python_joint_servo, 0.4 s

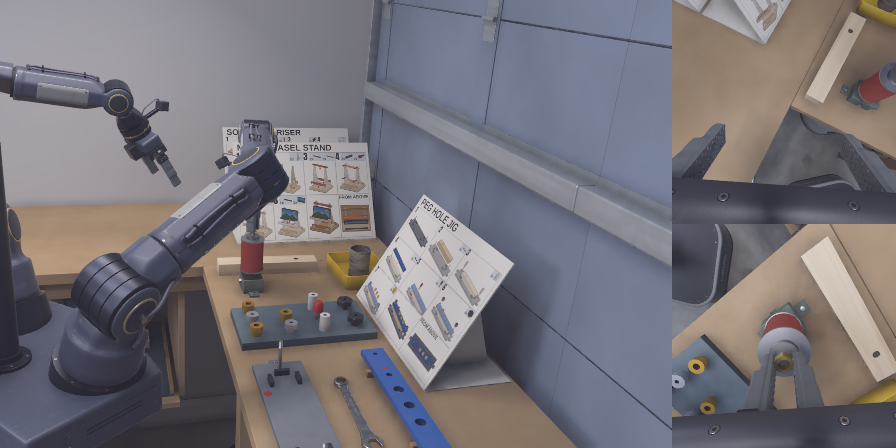R joints -3 62 48 54 -57 91 -68, 591 -29 167, 0 0 -100, 94 34 0, 16. L joints 45 19 67 102 -46 52 20, 514 196 259, 48 -14 -86, -26 -96 0, 110. Torso joints 557. Base. Camera -580 -1051 747, 78 52 -34, 58 -81 7
right.servo_j([-0.055, 1.078, 0.831, 0.950, -0.992, 1.593, -1.179])
right.gripper.move(0.016)
left.servo_j([0.784, 0.338, 1.166, 1.772, -0.811, 0.914, 0.343])
left.gripper.move(0.110)
torso.move(0.557)
base.move(0.000, 0.000, 0.000)

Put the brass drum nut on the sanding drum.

right.servo_j([-0.048, 1.084, 0.827, 0.962, -0.993, 1.577, -1.176])
right.gripper.move(0.000)
